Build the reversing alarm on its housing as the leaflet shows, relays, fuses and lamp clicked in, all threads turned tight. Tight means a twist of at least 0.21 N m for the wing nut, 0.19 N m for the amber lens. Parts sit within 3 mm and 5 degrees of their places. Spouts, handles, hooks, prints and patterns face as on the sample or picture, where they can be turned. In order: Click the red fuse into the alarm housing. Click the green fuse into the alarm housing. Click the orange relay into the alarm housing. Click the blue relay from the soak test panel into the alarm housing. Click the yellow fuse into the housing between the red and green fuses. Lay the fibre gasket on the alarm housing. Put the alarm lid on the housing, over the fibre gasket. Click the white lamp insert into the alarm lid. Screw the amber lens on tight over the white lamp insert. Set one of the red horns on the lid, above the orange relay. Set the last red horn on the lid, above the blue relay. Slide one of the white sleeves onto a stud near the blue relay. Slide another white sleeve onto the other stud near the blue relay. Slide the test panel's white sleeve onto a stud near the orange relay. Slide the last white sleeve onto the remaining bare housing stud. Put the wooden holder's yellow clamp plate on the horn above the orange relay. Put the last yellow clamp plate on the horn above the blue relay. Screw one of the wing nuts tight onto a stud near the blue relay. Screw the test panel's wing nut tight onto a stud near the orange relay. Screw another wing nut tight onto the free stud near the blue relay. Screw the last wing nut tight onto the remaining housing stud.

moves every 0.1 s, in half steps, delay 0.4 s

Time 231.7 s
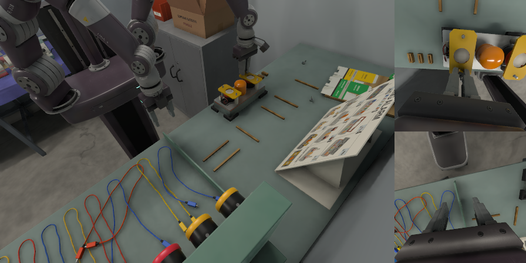C550 R454625372500600500578500563057e411513376 L537631442500600500407500464012e492520442

L498500500500610500500
L498500500500608500500
L498500500500608500500
L498500500500608500500
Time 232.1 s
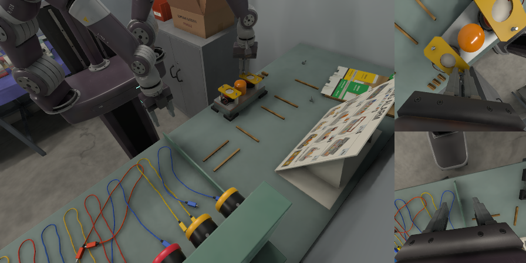C550 R454625372500600500578500563057e411513376 L537631442500600500410500544012e492520442

L498500498500608500500
L498500498500608500500
L498500498500608500500
L498500498500608500500
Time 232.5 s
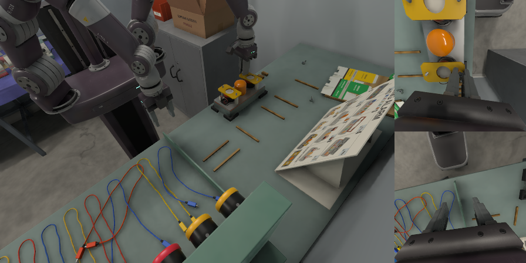C550 R454625372500600500578500563057e411513376 L537631442501600500472500596012e492520442

L496500498500608500500
L496500498500608500500
L496500498500610500500
L496500500500608500500
